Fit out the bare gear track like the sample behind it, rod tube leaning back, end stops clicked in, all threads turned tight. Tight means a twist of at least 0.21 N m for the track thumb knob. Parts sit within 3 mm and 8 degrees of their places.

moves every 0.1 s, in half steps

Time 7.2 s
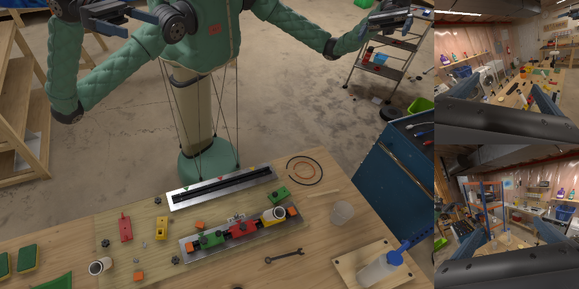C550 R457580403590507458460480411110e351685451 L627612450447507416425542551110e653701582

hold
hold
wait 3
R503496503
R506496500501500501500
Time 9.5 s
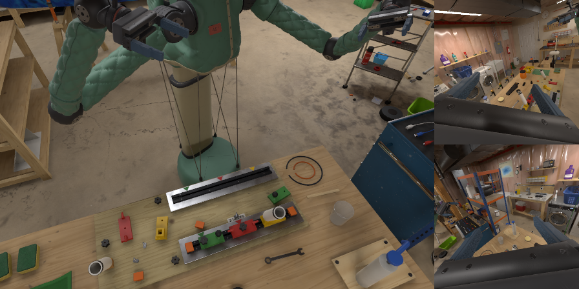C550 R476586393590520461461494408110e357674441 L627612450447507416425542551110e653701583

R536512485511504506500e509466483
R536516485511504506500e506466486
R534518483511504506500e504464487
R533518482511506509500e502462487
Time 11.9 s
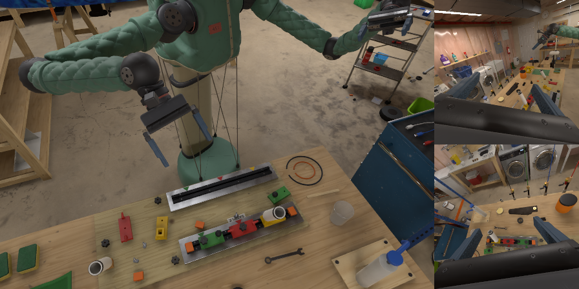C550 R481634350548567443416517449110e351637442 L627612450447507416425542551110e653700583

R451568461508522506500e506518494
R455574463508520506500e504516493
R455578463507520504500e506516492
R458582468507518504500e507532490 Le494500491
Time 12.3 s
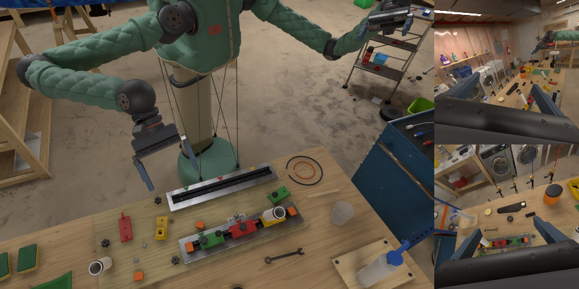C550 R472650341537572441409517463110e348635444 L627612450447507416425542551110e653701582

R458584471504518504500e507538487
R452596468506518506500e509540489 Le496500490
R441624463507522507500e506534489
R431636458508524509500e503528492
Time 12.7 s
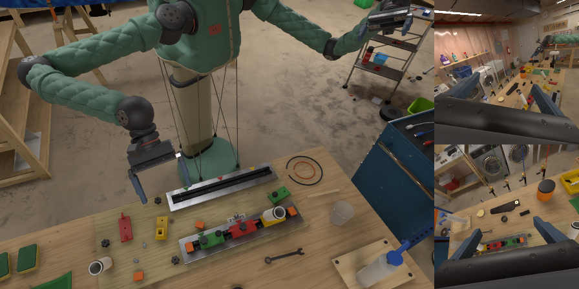C550 R466661337531574440406516470110e348638445 L627612450447507416425542551110e653701583

R427644463508524509500e504528496 Le496502490
R431628470507522507500e503522494
R437612481506520506500e506518494
R444598488506516506500e506516494 Le496502490
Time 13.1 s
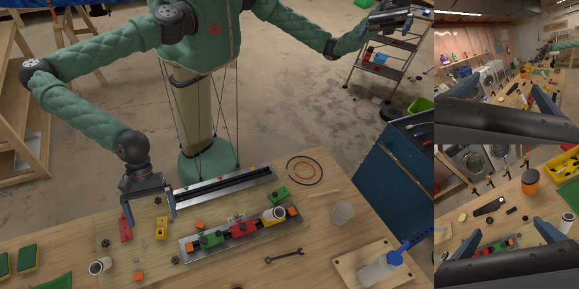C550 R453686330519578440402512485110e346642446 L627612450447507416425542551110e653701583

R453578495506512506500e507514493
R453574495503512506500e509514492 Le494500489
R455578500503512506500e509512494
R455570500503510506500e507512493
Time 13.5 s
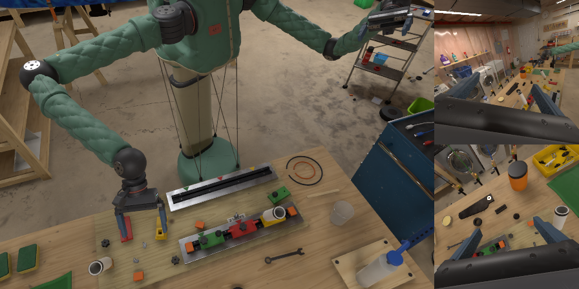C550 R444702328511580441401509494110e345644447 L627612450447507416425542551110e653701583

R453572501504510504500e509512492 Le496502487
R458564502504510504500e510510493
R460558505503508503500e509508492
R462558510501508504500e509508492 Le496502490
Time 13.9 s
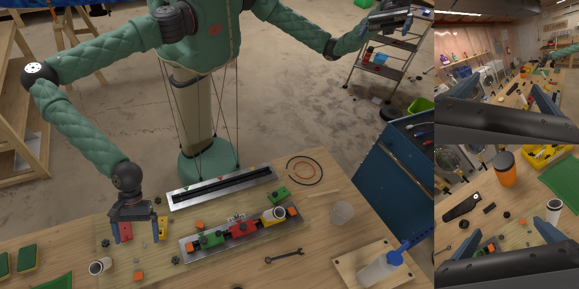C550 R437715328506582443400507500110e344646448 L627612450446507416425542551110e653701582

R465554510501508504500e511508492
R469548508501506504500e513504490
R469548508503506503500e511504489
R470544510503504503500e511506489
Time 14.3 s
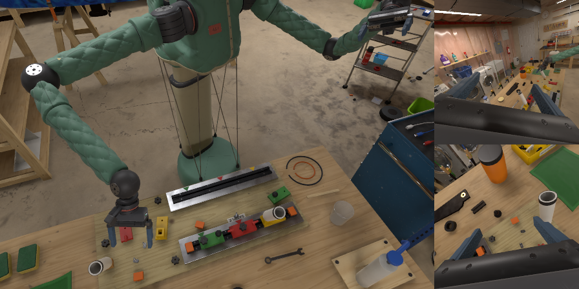C550 R428728329500583444400504505110e343648449 L627612450447507416425542551110e652701583

R473540510503504503500e511504489
R476534510501504504500e513504487
R479530510500504503500
R480526511501504501500
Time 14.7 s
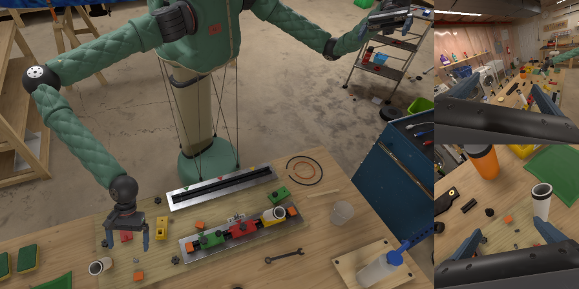C550 R423736330497583445400502508110e343650450 L627612450447507416425542551110e652701583

R482524510
R486520508501502501500
R489516508500502503500
R490510507e514502486
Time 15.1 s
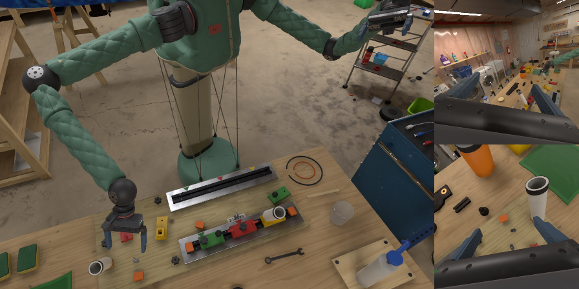C550 R420742331495584446400500510110e343650450 L627612450447507416425542551110e652701583

R493506507e511502486
R496500504500502500500e514496483
Re516494482
R500496503
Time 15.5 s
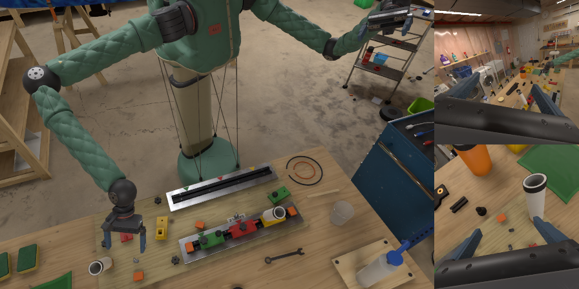C550 R419743332494584446401500511110e343651451 L627612450447507416425542551110e652701582

hold
hold
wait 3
R500492506
hold
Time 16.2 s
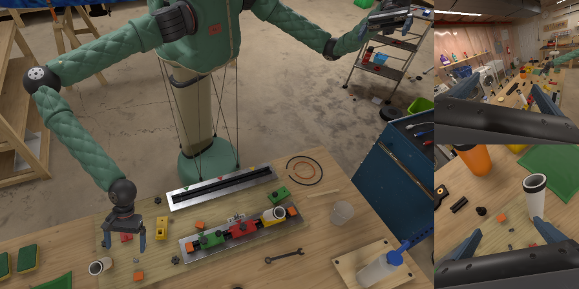C550 R419743332494584446401500511110e342652451 L627612450447507416425542551110e653701582

R500492506
hold
hold
hold
R500522503500496500460
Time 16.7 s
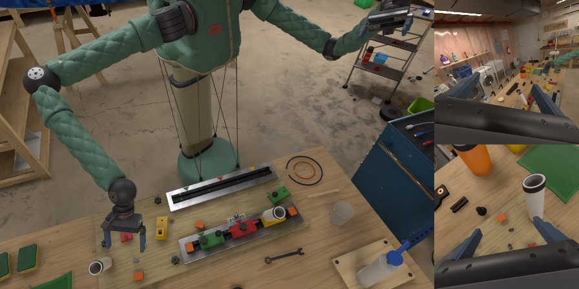C550 R419742332494584446401500511110e342652451 L627612450447507416425542551110e652701582

R500552503500494500460e530478462
R500576503500494500460e539476454
R503580503500494500500e546480450
R501566504500494500460
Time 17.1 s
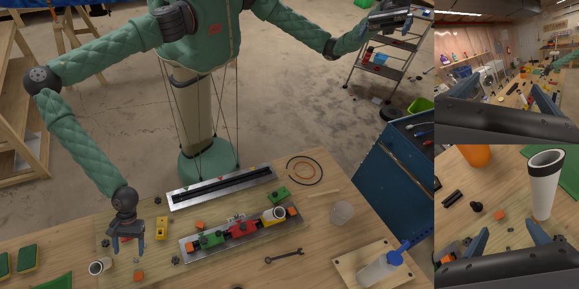C550 R419756332496584446400500507070e347649446 L627612450447507416425542551110e652701582

R500548503500494500460
R500524506
hold
hold
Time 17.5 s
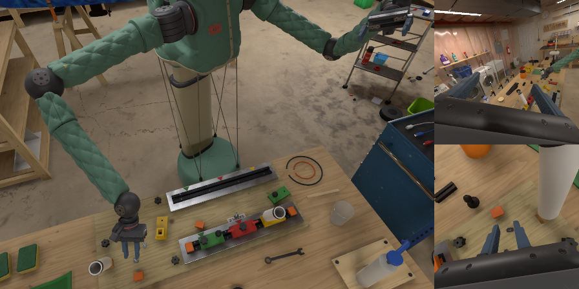C550 R419764332498584446400500504030e349648443 L627612450446507416425542551110e652701583

hold
R499514501
R499534501500502500500
R497542503
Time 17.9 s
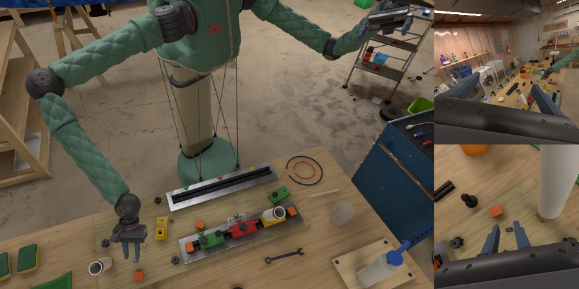C550 R419767332497584446400500505030e351648441 L627612450447507416425542551110e652701583

R500536503
R499528504e531506472
R500520506e527510476 Le497502489
R500508506
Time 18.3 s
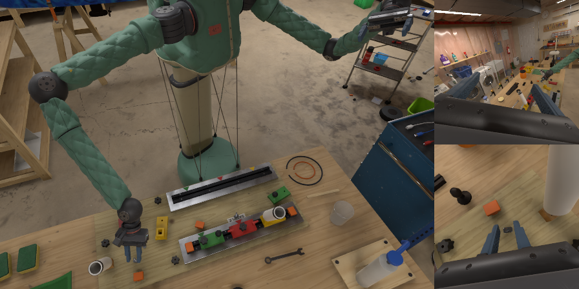C550 R419774332497584446400500505030e354649438 L627612450446507416425542551110e653701582

hold
R501496501
hold
R500496503500500500470
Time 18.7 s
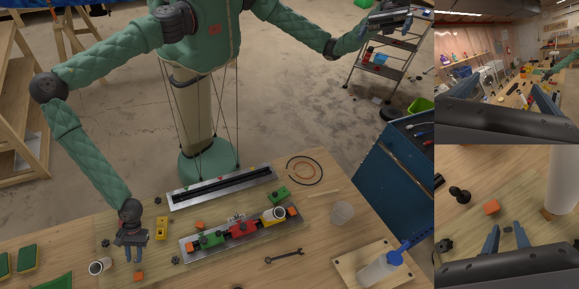C550 R419775332497584446400500505030e355649437 L627612450447507416425542551110e653701582

hold
hold
hold
hold
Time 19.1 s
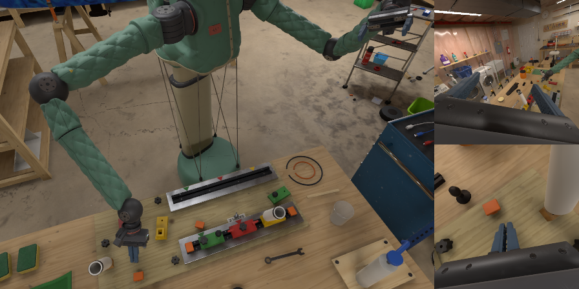C550 R419775332497584446400500505004e355649438 L627612450447507416425542551110e653701582

hold
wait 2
R503470509
R505442517500498500500
R514430537500494500500
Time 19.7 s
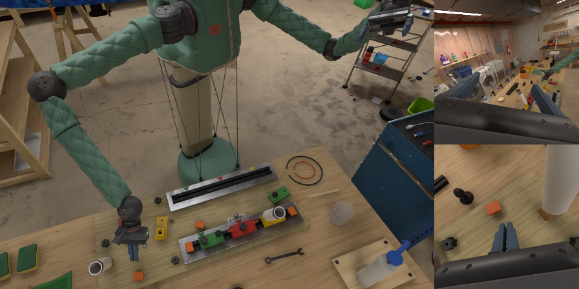C550 R420770333497584446400500505004e352649441 L627612450446507416425542551110e653701582

R522438560500490500500e469494531
R535456584500486500500e473492527
R540476598500482500500e477492522
R544492608500480500500
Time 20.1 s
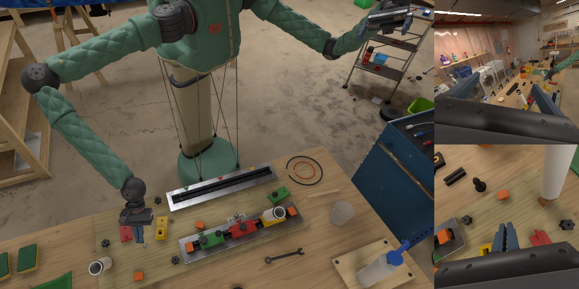C550 R426761348502584446400500496004e343647450 L627612451447507416425542551110e652701583

R546496609500480500500
R546498607501482499500
R546498609501482499500
R544498608500480500500
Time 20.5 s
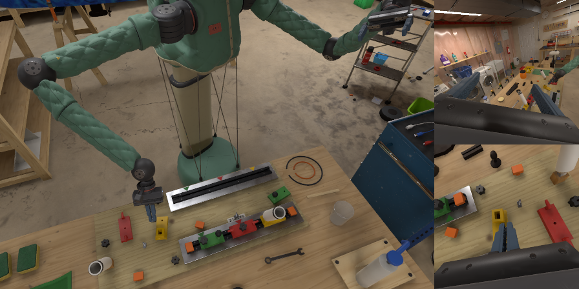C550 R435761370510584447402500482004e338646456 L627612450446507416425542551110e652701582

R543500609500480500500
R540506601501482499500
R536514588501484499500
R526524561500490500500
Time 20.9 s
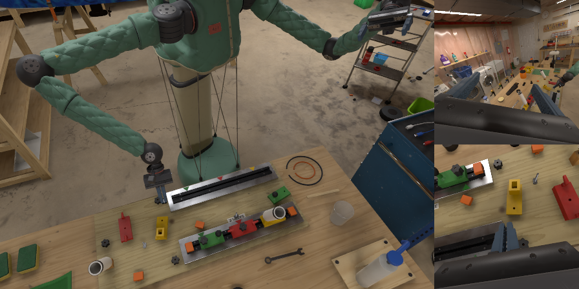C550 R443763390517584449405500470004e336646458 L627612451447507416425542551110e652701582

R514530534500494500500
R507520516
hold
hold
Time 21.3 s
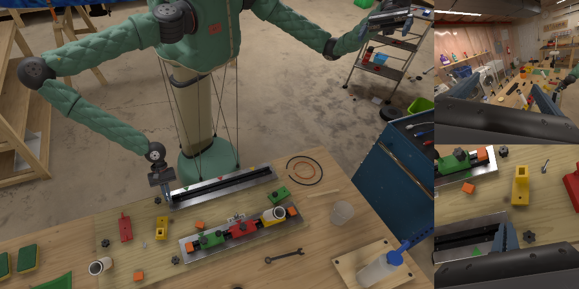C550 R445767394518584450406500467004e338646456 L627612450446507416425542551110e652701582

hold
R508500506
R515508507
R523508509
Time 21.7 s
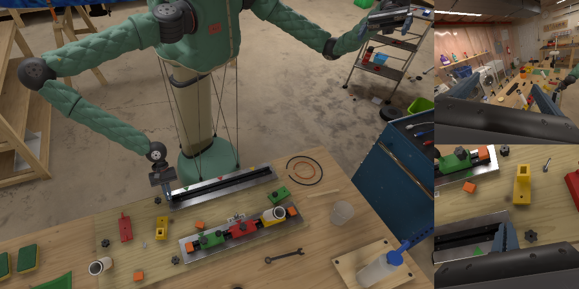C550 R447768395518584449406500467004e340646454 L627612451447507416425542551110e652701583

R525502509
R525500512
R524500513
R524500513
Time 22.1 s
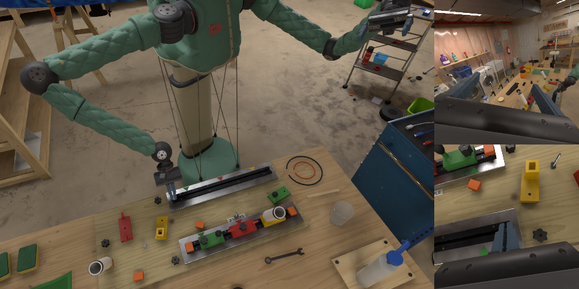C550 R452769396518584449406500467004e343647450 L627612450446507416425542551110e652701582

R527498513
R531496514
R538496516
R549496519
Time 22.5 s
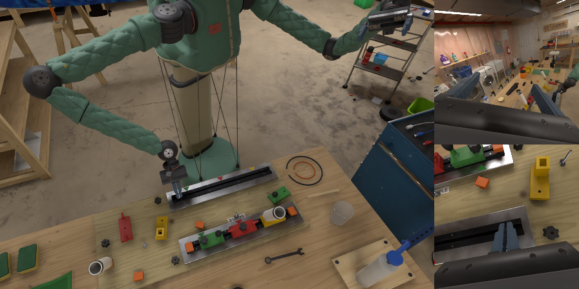C550 R458769399518584450406500467004e347648445 L627612450447507416425542551110e652701582

R562494523
R572494528
R575494530
R575496530
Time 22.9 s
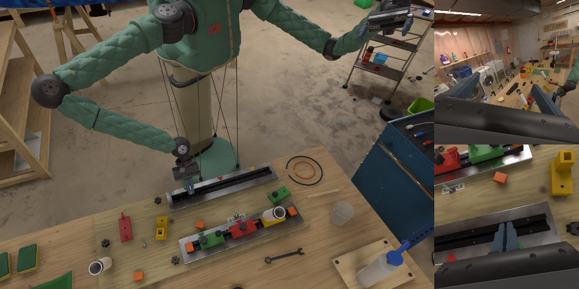C550 R472769403518584449406500467004e358651435 L627612450447507416425542551110e652701582

R575496530
R576496532
R575496530
R575496530e583516447
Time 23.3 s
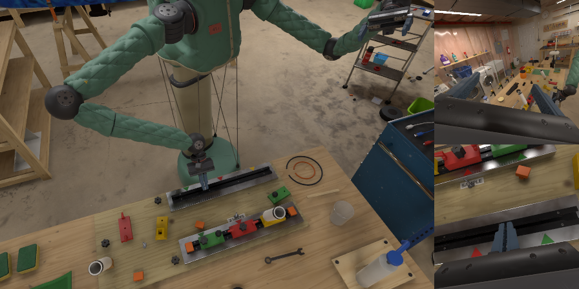C550 R487769409518584449406500467004e371655425 L627612450447507416425542551110e652701582

R573496529e588516450
R572496528e584516454
R562496523e575514463
R545496520
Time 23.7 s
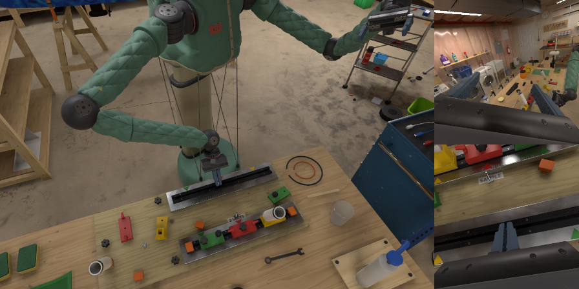C550 R501769414518584450406500467004e386658417 L627612450446507416425542551110e652701582

R530496516
R514496509
hold
hold
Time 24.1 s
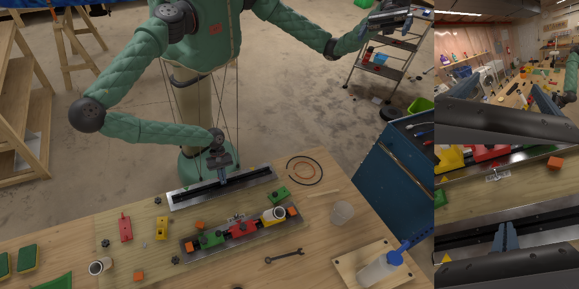C550 R505769415518585450406500467004e390659415 L627612450446507416425542551110e652701582

R500496503
R500496503500500500518
hold
hold
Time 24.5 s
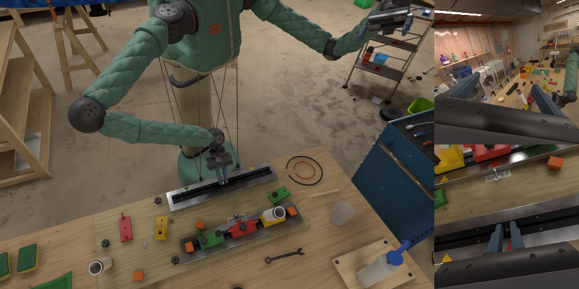C550 R505769415518585450406500467022e390658415 L627612450447507416425542551110e652701582

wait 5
R500498503
hold
R500498503
hold
hold
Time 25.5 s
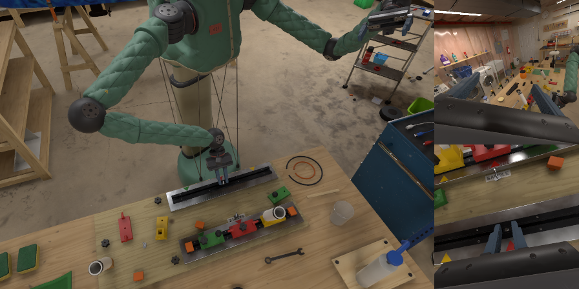C550 R505769415518585450406500467022e390659415 L627612450447507416425542551110e652701582

R500474503500500500508
R499452501
R486450491
R471464479500498500500
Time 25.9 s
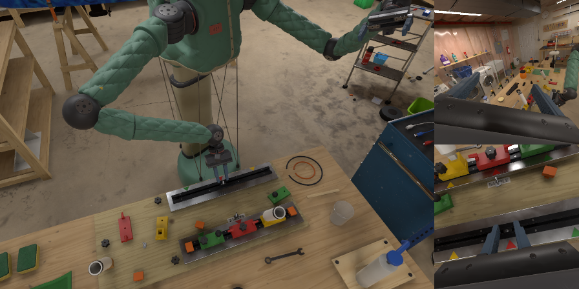C550 R504762414518585450406500467030e386656417 L627612450446507416425542551110e652701582

R451482461500494500500e449478525
R435492446500492500500e437476533
R424496437499490501500
R417496433499490501500
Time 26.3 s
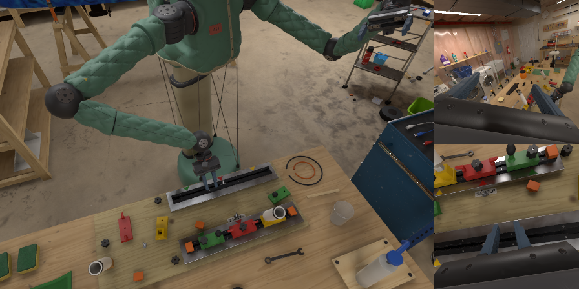C550 R490761402521585451408500461030e371652425 L626612450447507416425542551110e652701582

R414496430500490500500
R414496430500492500500
R417496433500492500500
R417498433500490500500
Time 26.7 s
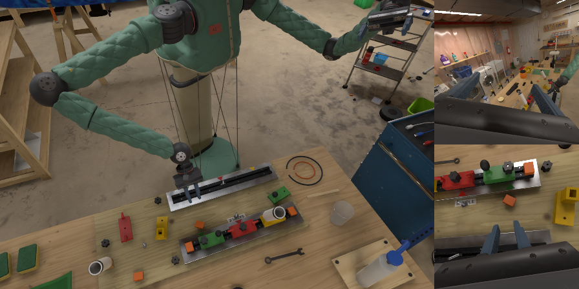C550 R473761387524585453410500456030e355649437 L627612450447507416425542551110e652701582

R416498431500490500500
R416496431500490500500
R416496431500490500500
R416496431499490501500
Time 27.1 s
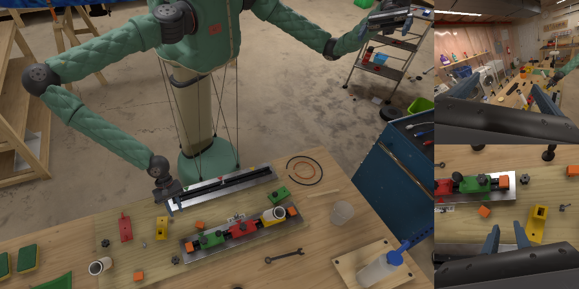C550 R455761373527585455414501449030e345647447 L627612450447507416425542551110e652701582

R419494431497492500500
R416496431500492500500e489500517
R416496431500490500500e493504510
R419494431500490500500
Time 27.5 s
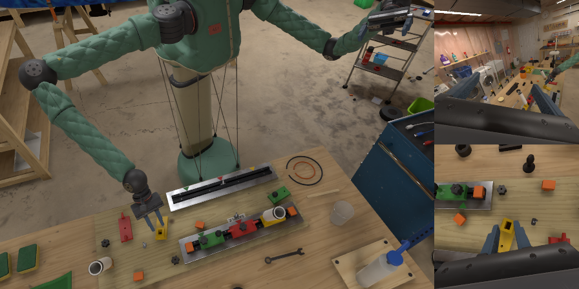C550 R438761358530585457418501443030e341646453 L627612450447507416425542551110e652701582

R426496441499492501500
R438500451499492501500
R458506466
R476516481
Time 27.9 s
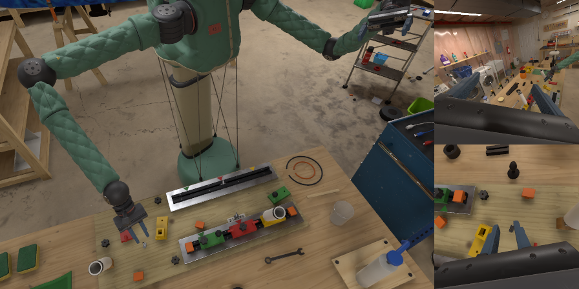C550 R427762348532585458420500440030e340646453 L627612450447507416425542551110e652701583

R489512494
R497502500
hold
hold
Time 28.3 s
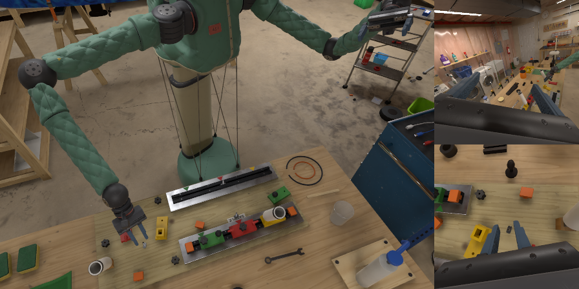C550 R426764347532585458420500440030e341646452 L627612450446507416425542551110e652701583

hold
hold
R501516504
R501536504500504500500
R501544504
